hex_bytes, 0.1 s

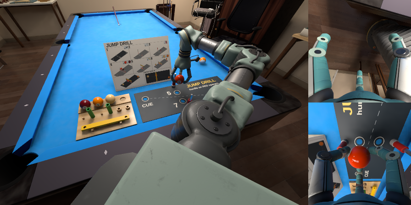R 156 442 604, 0 100 0, -20 0 -98, 52, tips 0 -34 146, 28 17 146, -30 17 146. L -443 329 -102, 0 100 0, 50 0 87, 142, tips 0 82 147, 71 -41 147, -71 -41 147. Base. Head -60 47. Camera 555, 0 73 68, 100 0 0

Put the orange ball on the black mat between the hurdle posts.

8017FB8B5800800800BD38008008008008008008128097F6800800800800800800000800800800800800800800800800800800800800800
